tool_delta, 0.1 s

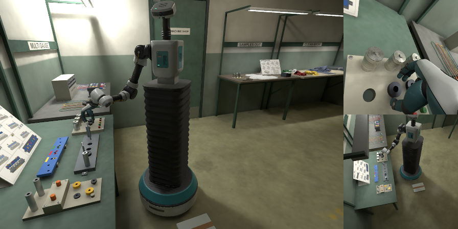R -592 505 1127, 0 100 0, -94 0 33, 49, tips 15 15 124, 23 79 125, 6 79 125, -10 40 66, -22 39 60. Base. Camera 555, 0 38 93, 100 0 0

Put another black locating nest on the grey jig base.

R500499512500500500501t500500500i500500500m500500500r500500500l500500500 B500500500
